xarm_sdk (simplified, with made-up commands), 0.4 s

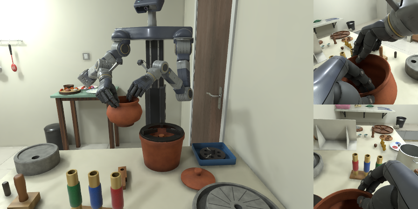R 606 -86 1086, 17 55 -82, 98 -18 8, 2, tips 16 38 124, 24 58 126, 7 53 124, -10 42 56, -22 42 51. L 488 -57 1085, 9 -53 -84, -96 17 -21, 3, tips 14 -33 124, 23 -50 125, 6 -51 125, -10 -43 55, -22 -42 51. Base. Camera 1388 185 1315, -95 -11 -28, -12 99 -1
right.set_servo_cartesian([606.3, -86.1, 1085.9, 174.2, -34.4, 83.1])
right.set_gripper_position(17)
right.move_thumb(15.9, 38.4, 124.2)
right.move_index(24.0, 57.9, 125.5)
right.move_middle(6.6, 52.7, 124.5)
right.move_ring(-10.3, 42.1, 56.1)
right.move_little(-22.0, 41.9, 50.8)
left.set_servo_cartesian([487.6, -56.6, 1085.5, -166.3, -29.9, -106.9])
left.set_gripper_position(24)
left.move_thumb(14.2, -32.7, 123.8)
left.move_index(23.4, -49.8, 124.6)
left.move_middle(6.0, -50.9, 125.4)
left.move_ring(-10.1, -43.2, 55.5)
left.move_little(-22.1, -42.3, 50.6)
base.move(0.0, 0.0, 0.0)

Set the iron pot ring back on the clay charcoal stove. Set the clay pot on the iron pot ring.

right.set_servo_cartesian([613.1, 0.4, 1104.0, 174.2, -34.4, 83.6])
right.set_gripper_position(0)
right.move_thumb(16.8, 55.2, 117.1)
right.move_index(21.8, 47.1, 121.5)
right.move_middle(5.9, 46.0, 120.7)
right.move_ring(-10.6, 41.9, 56.3)
right.move_little(-21.3, 41.1, 51.2)
left.set_servo_cartesian([494.1, 29.4, 1103.4, -166.7, -30.3, -106.2])
left.set_gripper_position(0)
left.move_thumb(17.0, -48.7, 118.4)
left.move_index(21.0, -43.7, 121.4)
left.move_middle(4.8, -41.4, 119.9)
left.move_ring(-10.2, -43.5, 55.4)
left.move_little(-21.7, -42.3, 50.6)
